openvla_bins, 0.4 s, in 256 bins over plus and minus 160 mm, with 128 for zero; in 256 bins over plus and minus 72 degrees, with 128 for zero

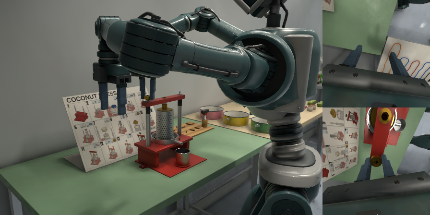R -50 -43 1058, 0 97 23, 93 8 -36, 27. L -132 1 777, 0 97 24, 70 17 -69, 70. Base. Camera 485, 0 -97 -24

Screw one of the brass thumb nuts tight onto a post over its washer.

128 128 128 128 128 128 97 128 128 128 128 128 128 161 128 128 128
